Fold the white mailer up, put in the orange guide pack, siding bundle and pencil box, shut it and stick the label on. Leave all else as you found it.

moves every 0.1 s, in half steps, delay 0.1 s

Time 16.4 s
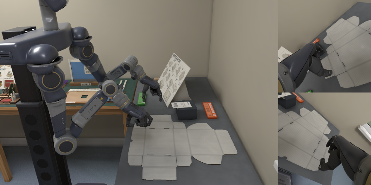C524 R493645490500600500600500494030t516516607i516578607m506544575r490540566l478539560e413645468 L512640554500600500400500506049t515497624i515410626m506457575r490460566l479461560e443632604

R494512510501500497500 L510516484500530500500t500494493
R493518512500500496500 L514526478499544498500t500494496i500504498m500500499
R489520514500500496500 L518532474497554499500t500485499i501515498m500500497r500499498l500499498
R487524519500500496500 L521534470498560501500t500497499i500503500m500500499r500499500l500500499
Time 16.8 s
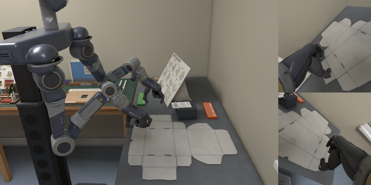C524 R492648492502600500600498494030t516516607i516578607m506544575r490540566l478539560e408645465 L515645550500600500405500532039t515490619i515415621m506456574r490460566l479461560e442632607

R488530521499500494500 L523536469499562498500t499504498i500496497m500500501r500500501e524476522
R487534524499500494500 L523536469499562498500l501500501
R483536526499500494500 L521536470499560498500t500505499
R483536526499502494500 L521534470497560499500
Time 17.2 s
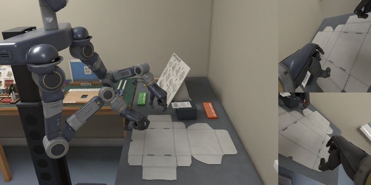C524 R489655497506600500600494493030t516516607i516578607m506544575r490540566l478539560e402644460 L520653543500600500430500571040t514491618i515416618m506457574r490460566l479461559e448626610

R483538526499502494500 L521534470497562499500t499501500
R484538527501500493500 L523536469499562498500t500500499
R484536527501500493500 L520538468499562498500
R485536525499500494500 L520540468499562498500t501500500
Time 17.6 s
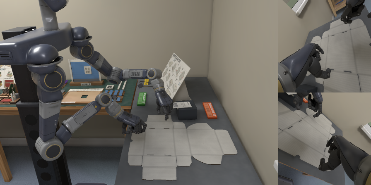C524 R486664503511599499599489493030t516516607i516578607m506544575r490540566l478539560e399643456 L526661537500600499470501595041t515492617i515415618m506456574r490460566l479461560e461620607

R485534525499500494500 L519548471499558498500
R486530522500500496500 L513562481499540498500
R488526517500500496500 L506574490499522498500
R490522516500500496500 L501564497e507506477
